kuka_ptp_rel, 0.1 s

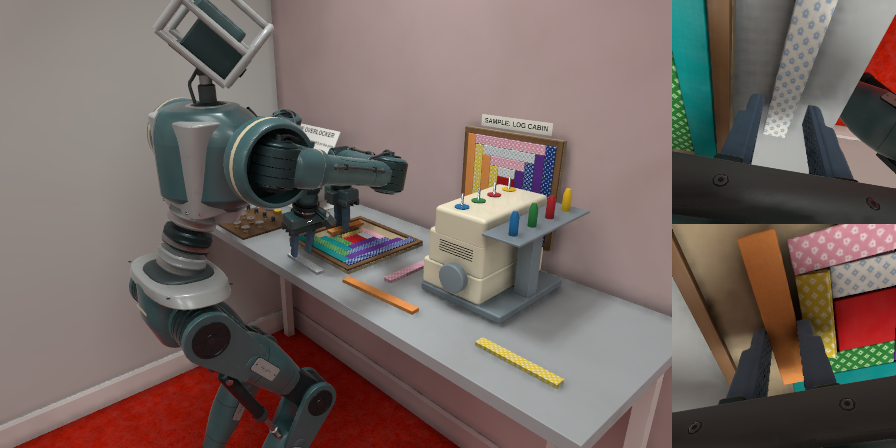R joints 76 4 -91 80 76 -86 -102, 440 52 41, 1 -1 -100, -3 -100 1, 23. L joints 87 0 -110 115 -96 86 24, 247 -7 37, 1 23 -97, -100 4 0, 34. Torso joints 318. Base. Camera -467 -1073 610, 57 73 -36, 78 -63 -3

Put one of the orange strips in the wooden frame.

R: PTP_REL {A1 -0.16, A2 0.20, A3 -0.11, A4 0.27, A5 -0.16, A6 0.14, A7 0.11}
R: GRIP(0.2)
L: PTP_REL {A1 -0.43, A2 -0.17, A3 -0.56, A4 -0.38, A5 -0.54, A6 -0.36, A7 -0.01}
